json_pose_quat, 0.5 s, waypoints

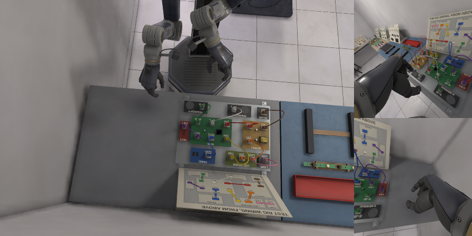R 517 -253 235, 14 26 -95, 88 -47 1, 17, tips 16 25 124, 15 69 125, 7 43 74, -10 40 66, -21 39 60. L 463 -18 283, 28 -3 -96, -56 -82 -13, 32, tips 15 -15 124, 15 -79 125, 6 -43 74, -10 -41 66, -22 -39 59. Base. Camera 876 -180 1206, -24 0 -97, -2 100 1
{"right": {"position": [0.517, -0.253, 0.235], "rotation": [0.075, -0.846, -0.511, -0.130], "gripper": 0.017, "thumb": [0.016, 0.025, 0.124], "index": [0.015, 0.069, 0.125], "middle": [0.007, 0.043, 0.074], "ring": [-0.010, 0.040, 0.066], "little": [-0.021, 0.039, 0.060]}, "left": {"position": [0.463, -0.018, 0.283], "rotation": [0.026, -0.944, 0.298, -0.139], "gripper": 0.032, "thumb": [0.015, -0.015, 0.124], "index": [0.015, -0.079, 0.125], "middle": [0.006, -0.043, 0.074], "ring": [-0.010, -0.041, 0.066], "little": [-0.022, -0.039, 0.059]}, "base": [0.000, 0.000, 0.000]}

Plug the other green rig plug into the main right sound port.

{"done": true}
